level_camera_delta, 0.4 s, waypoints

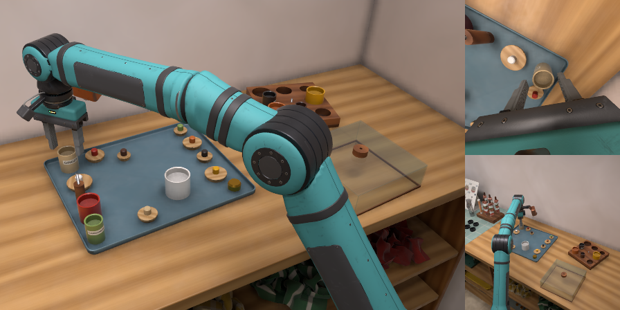R -357 679 941, 0 100 0, -95 0 31, 59. Base. Camera 748, 3 59 81, 100 -4 0

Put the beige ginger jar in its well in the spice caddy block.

R500527501 B500500500
